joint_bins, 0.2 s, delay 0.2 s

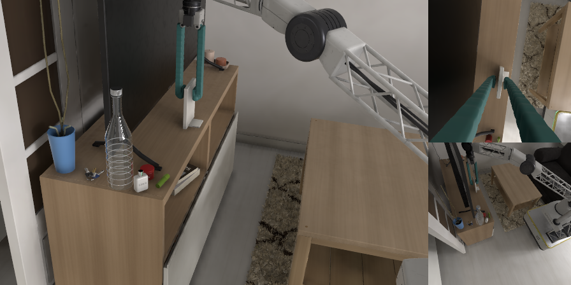R joints -56 64 25 1 92 56, 694 971 130, -1 0 -100, 0 -100 0, 32. Torso joints 228. Camera -869 548 840, 85 17 -49, 23 -97 6

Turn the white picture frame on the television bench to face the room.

128 128 128 128 128 128 1 128
